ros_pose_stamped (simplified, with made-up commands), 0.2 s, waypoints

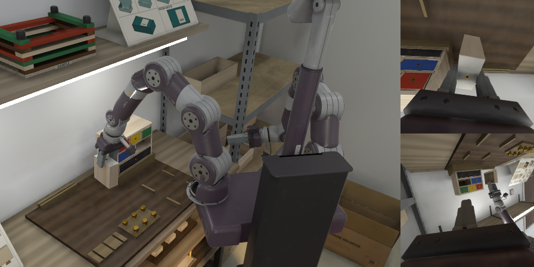R 421 1 211, 26 93 -26, -96 28 1, 0. L 371 495 178, 21 21 -95, -58 81 5, 40. Base. Camera -866 490 1042, 83 -23 -51, -22 -97 8
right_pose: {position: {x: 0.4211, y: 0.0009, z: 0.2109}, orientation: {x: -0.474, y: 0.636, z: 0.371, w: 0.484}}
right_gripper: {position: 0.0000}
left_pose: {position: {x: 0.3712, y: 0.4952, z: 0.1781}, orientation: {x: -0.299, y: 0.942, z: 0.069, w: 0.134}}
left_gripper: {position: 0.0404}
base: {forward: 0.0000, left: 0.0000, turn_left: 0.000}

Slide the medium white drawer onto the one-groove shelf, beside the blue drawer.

right_pose: {position: {x: 0.4212, y: 0.0006, z: 0.2108}, orientation: {x: -0.474, y: 0.635, z: 0.371, w: 0.484}}
right_gripper: {position: 0.0004}
left_pose: {position: {x: 0.3548, y: 0.4682, z: 0.1881}, orientation: {x: -0.379, y: 0.909, z: 0.061, w: 0.159}}
left_gripper: {position: 0.0305}
base: {forward: -0.0001, left: 0.0002, turn_left: 0.000}
